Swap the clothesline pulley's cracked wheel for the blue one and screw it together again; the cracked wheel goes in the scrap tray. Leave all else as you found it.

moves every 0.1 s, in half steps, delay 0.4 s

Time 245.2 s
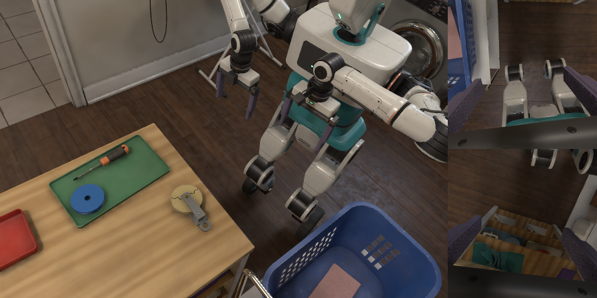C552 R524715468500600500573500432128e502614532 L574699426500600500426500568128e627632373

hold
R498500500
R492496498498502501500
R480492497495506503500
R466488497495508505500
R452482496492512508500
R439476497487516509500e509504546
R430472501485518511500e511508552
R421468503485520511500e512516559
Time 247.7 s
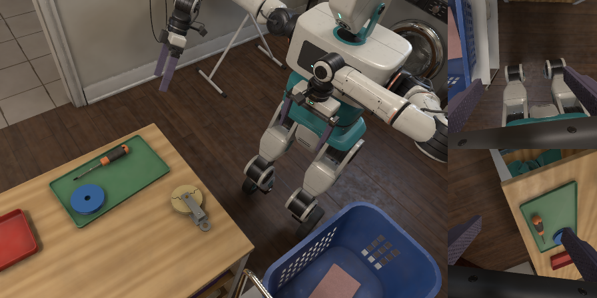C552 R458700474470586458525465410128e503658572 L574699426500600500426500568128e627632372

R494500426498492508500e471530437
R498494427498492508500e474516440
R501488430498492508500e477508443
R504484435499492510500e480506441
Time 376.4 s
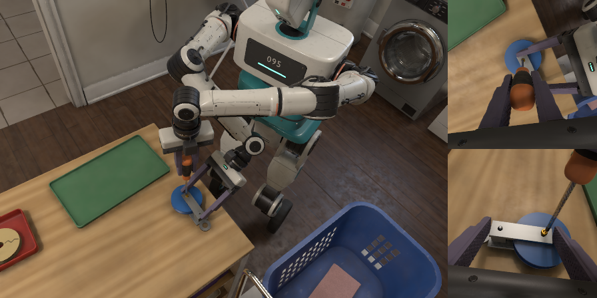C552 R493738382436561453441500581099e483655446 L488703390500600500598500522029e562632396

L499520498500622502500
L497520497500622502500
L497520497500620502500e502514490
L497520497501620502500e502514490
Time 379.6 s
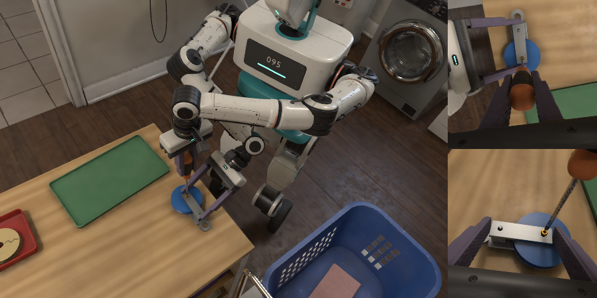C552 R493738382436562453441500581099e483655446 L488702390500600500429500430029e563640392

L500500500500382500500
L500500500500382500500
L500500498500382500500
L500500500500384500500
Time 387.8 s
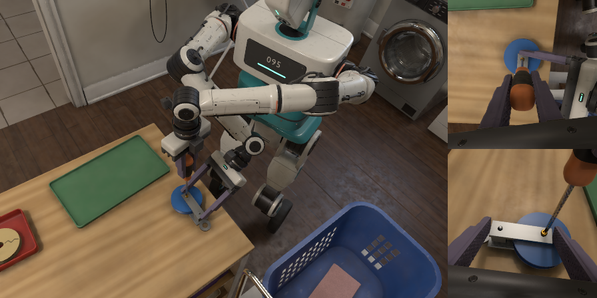C552 R493738382436562453441500581099e483655446 L488704390501600499567500575029e562630397

L498514500502616500500e505512487
L498514500500618500500
L498514501500618500500
L498514500502620500500
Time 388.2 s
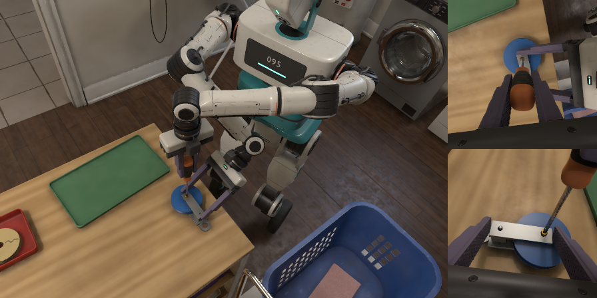C552 R493738382436561453441500581099e483655446 L488704390501600498591500543029e562631396

L498514500502620500500
L498514500502620500500
L498514500502620500500
L498514501502620500500
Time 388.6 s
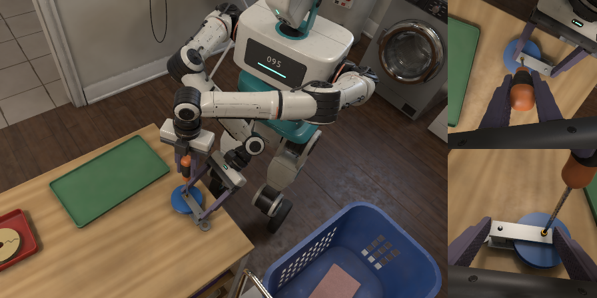C552 R493738382436561453441500581099e483655446 L488704390500600498590499457029e563633394

L500514502502618500500
L500514502502618500500
L500514500502620500500
L498514500502620500500e500514494
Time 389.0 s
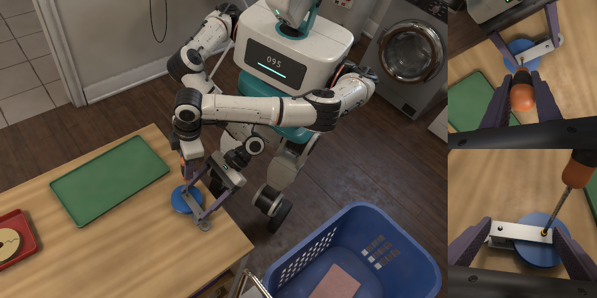C552 R493738382436561453441500581099e483655446 L488704390499600499522499402029e564637392

L498514500502620500500e499512496
L498514501502620500500
L500514502502618500500
L500514502502618500500
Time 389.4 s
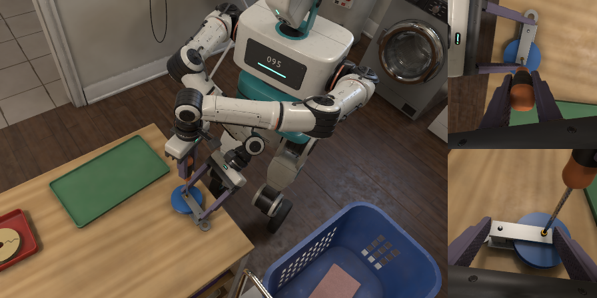C552 R493738382436561453441500581099e483655446 L488704390499600500438499422029e564640390

L500514500502618500500
L498514500502612499500
L498514500502598499500
L500514502502560500500
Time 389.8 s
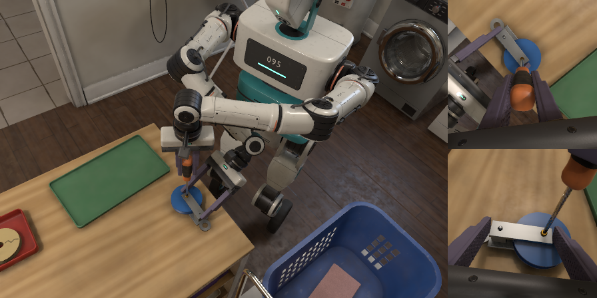C552 R493738382436561453441500581099e483655446 L488704390500600501400500499029e563642390

hold
hold
hold
L498502501502490500500
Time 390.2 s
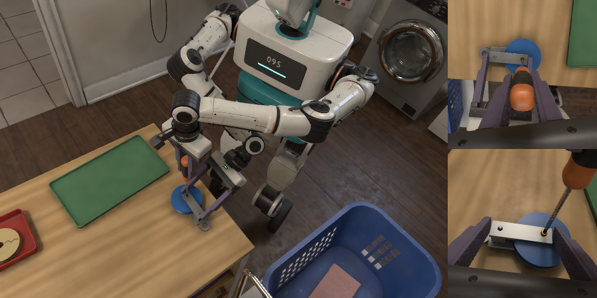C552 R493738382436561453441500581099e483655446 L488704390501600501427500568029e562644390

L498492501502474500500
L500490502502450500500
L500492502501426502500
L500498498500404500500
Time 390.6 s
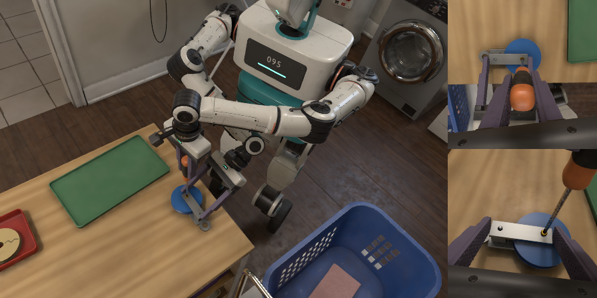C552 R493738382436561453441500581099e483655446 L488704390501600500429500570029e562644390

L500500498500390500500e504484501
L498500500500384500500
L498500500500382500500
L498500500500382500500
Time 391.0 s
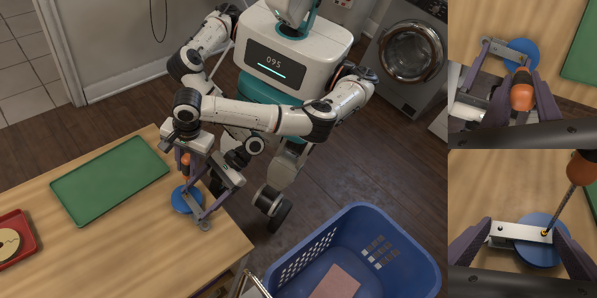C552 R493738382436562454441500581099e483655446 L488703390500600501405500532029e563643390

L500500498500382500500
L500500500500382500500
L500500498500384502500
L500500500500384502500
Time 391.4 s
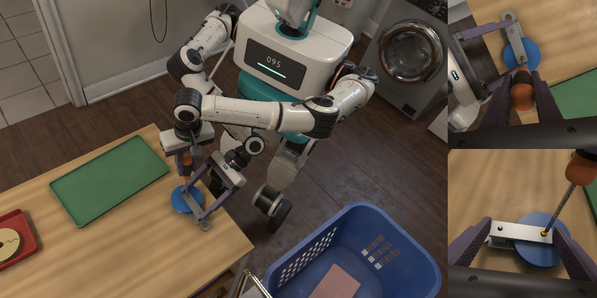C552 R493738382436562453441500581099e483655446 L488703390499600501415500447029e563641391

L500500498500382500500e500482508
L498498500500382500500
L500500500500382500500
L500500498500382500500
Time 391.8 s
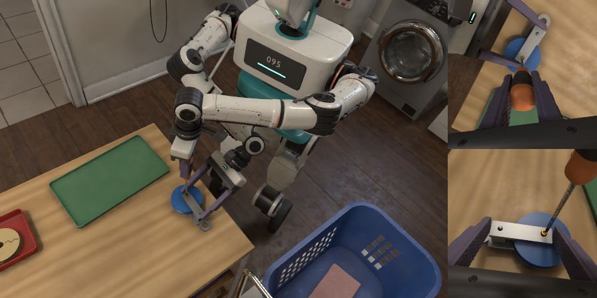C552 R493738382436562453441500581099e483655446 L488703390498600500488500401029e564638391

L500500498500384500500
L500500500500384500500
L500500500500382500500e494482515
L500500500500382500500
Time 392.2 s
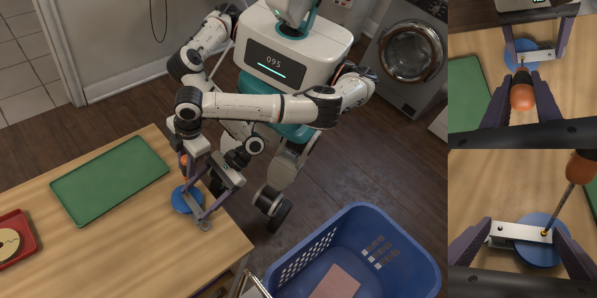C552 R493738382436562453441500581099e483655446 L488703390499600499570500429029e564635393

L500498500500384500500
L502500500500396500500
L500502500500414500500
L500512500500450500500
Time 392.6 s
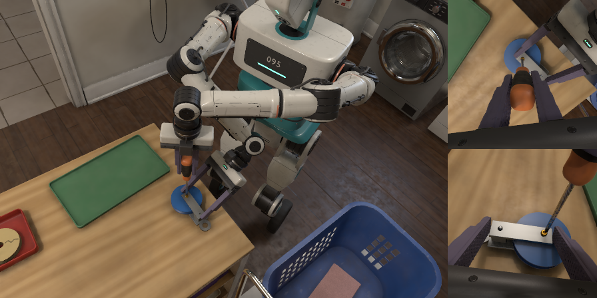C552 R493738382436562453441500581099e483655446 L488703390500600499599500510029e563632395

L500520500500490500500
L500516500500540500500
L500514500502582499500
L498514500502606499500
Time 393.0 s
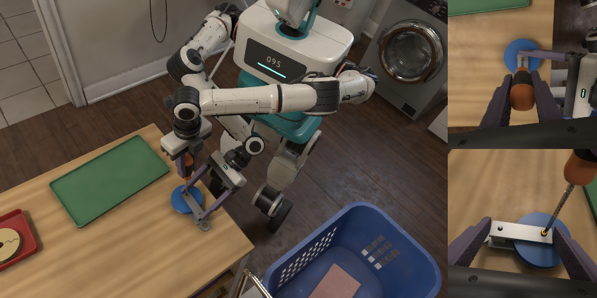C552 R493738382436562453441500581099e483655446 L488704390501600499568500573029e562630397

L500514500502616500500
L500514500502618500500
L498514500502620500500
L498514500500620500500
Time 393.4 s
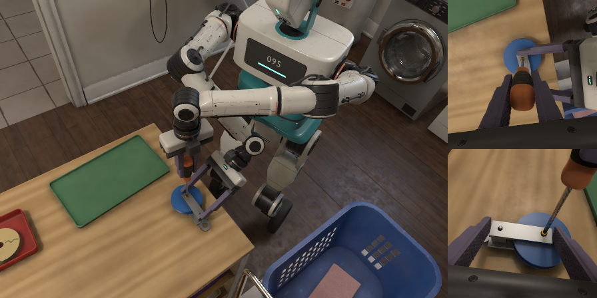C552 R493738382436561453441500581099e483655446 L488704390501600498591500542029e562631396

L498514500502620500500e505514489
L498514500502620500500
L498514500502620500500
L498514501502620500500
